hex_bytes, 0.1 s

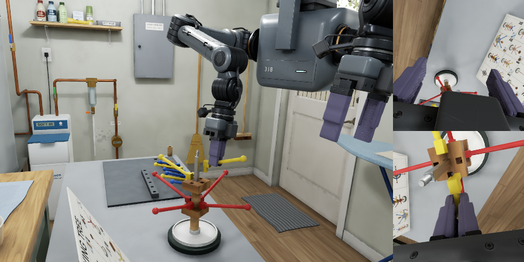R 65 289 800, -12 98 -15, 63 19 75, 8. L 262 117 486, -16 99 -1, -84 -14 -53, 94. Base. Camera 550, 1 24 97, 100 -4 0

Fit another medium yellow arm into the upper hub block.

7F07AF82E800800800FEF800800800800800800000800800800
